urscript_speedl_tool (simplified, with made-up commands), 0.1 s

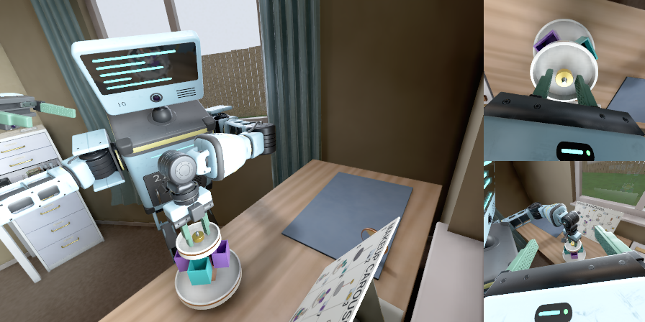R -429 43 468, 94 34 1, 3 -6 -100, 110. L -176 399 450, 1 100 0, 74 -1 67, 44. Base. Camera 589, -6 40 91, 99 14 0

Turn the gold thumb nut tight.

right: speedl(in_tool([0.000, 0.000, 0.000, 0.00, 0.00, 0.00]), a=5)
right: rq_move(0)
left: speedl(in_tool([-0.001, 0.001, 0.005, 0.01, -0.06, -2.05]), a=5)
left: rq_move(154)
set_base([0.000, 0.000, 0.00])
